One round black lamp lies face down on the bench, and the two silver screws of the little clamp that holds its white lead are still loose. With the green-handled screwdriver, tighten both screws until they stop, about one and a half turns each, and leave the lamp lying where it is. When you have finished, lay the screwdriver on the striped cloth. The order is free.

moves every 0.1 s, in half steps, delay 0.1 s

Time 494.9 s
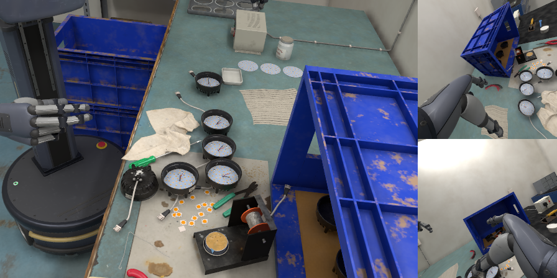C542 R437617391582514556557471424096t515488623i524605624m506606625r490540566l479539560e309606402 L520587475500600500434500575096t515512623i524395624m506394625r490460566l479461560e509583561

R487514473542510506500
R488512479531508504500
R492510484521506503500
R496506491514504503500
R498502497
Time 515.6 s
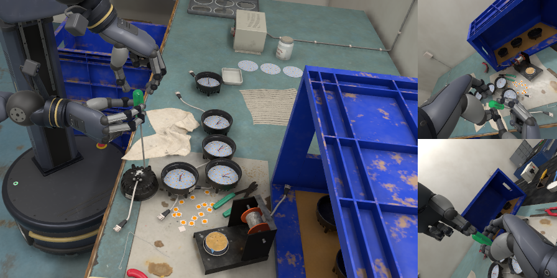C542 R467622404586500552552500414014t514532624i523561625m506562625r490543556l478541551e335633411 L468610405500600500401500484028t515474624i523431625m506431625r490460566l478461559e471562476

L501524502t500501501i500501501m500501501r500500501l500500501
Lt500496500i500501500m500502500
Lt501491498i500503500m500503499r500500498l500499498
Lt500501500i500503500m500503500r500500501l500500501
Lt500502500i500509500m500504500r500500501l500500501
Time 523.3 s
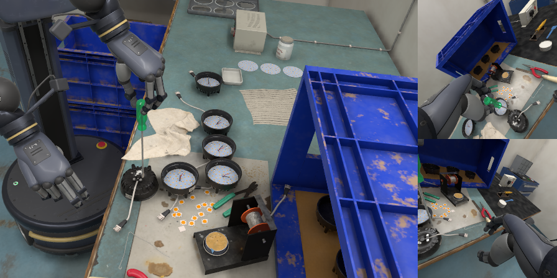C542 R439653372520597511561496421045t515517624i524577625m506577625r490540566l479539559e336585390 L470615397500600500409500542011t515466624i524441625m505440625r490457556l478458551e480564482

R503534498477498530500t500499500m500501500e559496499 L502506496500520500500
R506534501477498530500 L501508497500520500500
R508536504478498531500 L502510499498520501500t501477491
R509538506478500531500 L502510499498518501500
R510538508478500531500 L500508500500512500500
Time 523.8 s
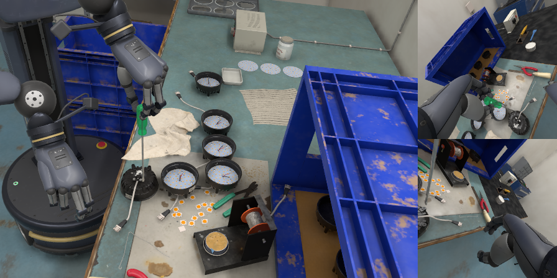C542 R439663371489599487564498423046t515516624i524577625m506578625r490540566l479539559e355586390 L470618396500600500420500559011t514466624i524441625m505440625r490457556l478458551e484566486

R511538509478498531500 L498504501500506500500
R511538509477498530500
R510532508480498525500e562516521 L500500500
R507522507488498518500e547508517
R502510503492498510500
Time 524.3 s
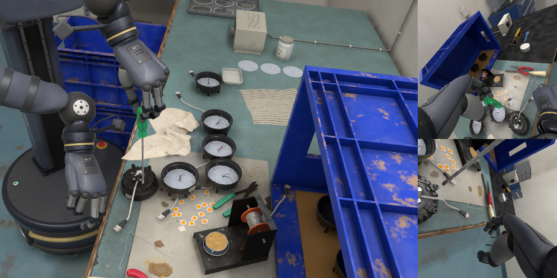C542 R441672372466589470565500424047t515516624i524577625m506578625r490540566l479539559e370590395 L470619396500600500422500563011t514466624i524441625m505440625r490457556l478458551e484567486

R501504502498500504500
hold
hold
R498484501506498491500
R496468501514498481500 L498500501
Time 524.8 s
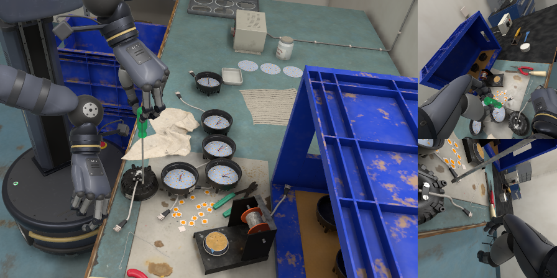C542 R441673372462587468565501424047t515516624i524577625m506578625r490540566l479539559e373590396 L470619396500600500422500563011t514466624i524441625m505440625r490457556l478458551e484567486

R493456500521498474500 L492500505
R494454506525498472500i500501500 L483502511501500502500
R499458510526498471500 L480504513
R507466514527498472500t500499500m500501500e447488489 L482506512501500502500
R512474518527496472500e457492493 L483506514501500502500
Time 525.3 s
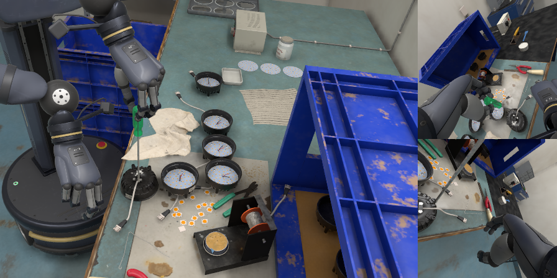C542 R441663375485598487567500426047t515516624i524578625m506578625r490540566l479539559e355585390 L467619398499600500422499563011t514466624i524441625m505440625r490457556l478458551e485567486

R514476522527496472500i500501500 L484504513e502496503
R515480523527498472500t500499500 L488502508499500503500e501494502
R518482527526498471500t500499500i500502500m500501500
R519488528526498471500
R520490527527498472500t500498500m500501500
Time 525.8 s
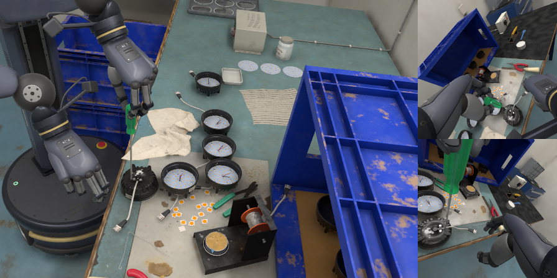C542 R446657382511599511569500428049t515515624i524579625m506579625r490540566l479539559e346587390 L464620400498600500422498563011t514466624i524441625m505440625r490457556l478458551e485566487

R521490529529498471500
R523490531529498471500i500501500m500501500
R521496532527496472500 L500498500
R524500532527496472500i500501500m500501500 Lt501478491i497514494
R528512535527498472500t500499500m500501500e499528506
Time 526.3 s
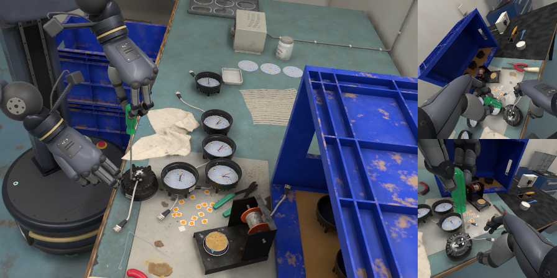C542 R453655391535587536571501430052t515513624i524580625m506580625r490540566l479539559e341592390 L464620400497600500422498563011t514466624i524441625m505440625r490457556l478458551e485566487

R530522535526498474500e512534507
R529536533519498478500e515540509
R524540525513500484500 Lt502476490i497514494m500512494
R513526516507500493500
R503508505 Lt502475490
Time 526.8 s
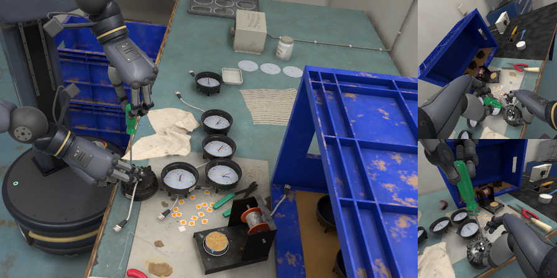C542 R461661399549571550572500431053t515512624i524581625m506581625r490540566l479539559e344600392 L464620400497600500422498563011t514466624i524441625m505440625r490457556l478458551e485566487

hold
Li497515494
Rt500505500i500496500m500496500
R499500498t500512500i500488500m500488500
R497500495t500505500i500495500m500495500
Rt500504500i499495500m500495500
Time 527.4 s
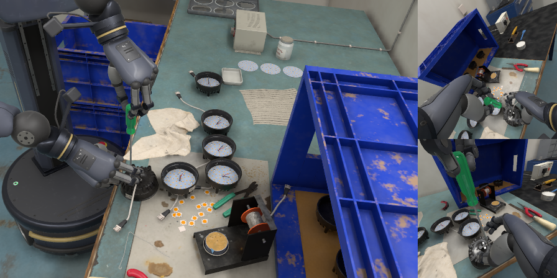C542 R461662399549571551572500431040t515519624i524574625m506574625r490540566l479539559e344601392 L464620400497600500422498563011t514466624i524441625m506440625r490457556l478458551e485566487

Rt500503500i499496500m500495500
Ri500496500m500496500
Rt500504500i500496500m500495500
Rt500504500i500496500m500495500
Rt500504500i500496500
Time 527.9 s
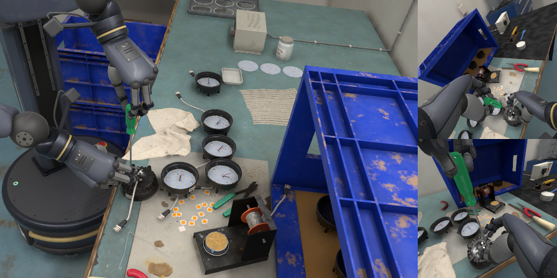C542 R461662399549571551572500431030t515523624i524569625m506569625r490540566l479539559e344600392 L464620400497600500422498563011t514466624i524441625m506440625r490457556l478458551e485566487

Rt500505500i500496500m500495500
Rt500505500i500496500m500495500
Rt500505500i500496500m500495500
Rt500505500i500496500m500495500
Rt500504500i500496500m500495500
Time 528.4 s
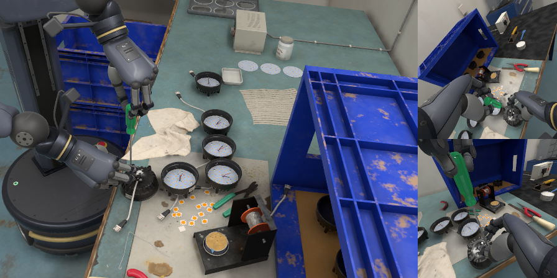C542 R461662399549571551572500431018t515529624i524563625m506561625r490540566l479539559e344600392 L464620400497600500422498563011t514466624i524441625m506440625r490457556l478458551e485566487

Rt500505500i500496500m500495500
Rt500505500i500496500m500495500
Rt500505500i500495500m500495500
Rt500505500i500495500m500495500
Rt500505500i500495500
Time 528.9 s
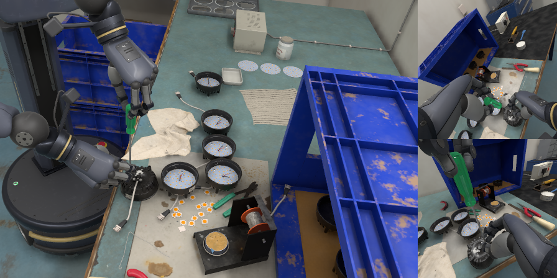C542 R461662399549571551572500431004t515536625i524557625m506554625r490540566l479539559e344600392 L464620400497600500422498563011t514466624i524441625m506440625r490457556l478458551e485566487

Rt500505500i500494500
Rt500503499i499498499m500499499
Rt501507497i499497498m500497498r500500498l500500499
Rt501511495i498495497m499495497r500500497l500500497
Rl501500497
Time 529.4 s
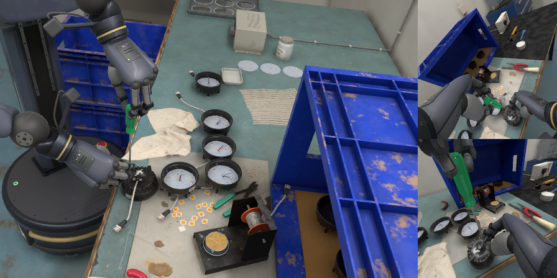C542 R461662399549571551572500431000t515540624i524554626m507551625r490540565l479539559e344600392 L464620400497600500422498563011t514466624i524441625m506440625r490457556l478458551e485566487

Rt501509497r500500497
Rt501506498m500496498r500500497l501501498 Lt503476491
Rl500500498
Rt501504499i499496499m500498500
Rt500502500i500499500m500499500r500500501l500500501
